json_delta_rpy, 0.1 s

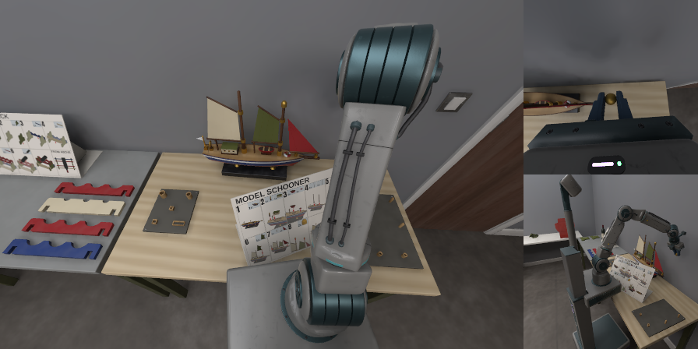R 614 -267 373, 49 -8 -87, -16 -99 1, 20. Base. Head -7 51. Camera -1 140 800, 62 -8 -78, -13 -99 0

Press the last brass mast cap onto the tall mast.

{"arm": {"position": {"x": 6.8, "y": 15.8, "z": 16.7}, "rotation": {"roll": -0.1, "pitch": 0.1, "yaw": 1.7}, "grip": 0.00}}
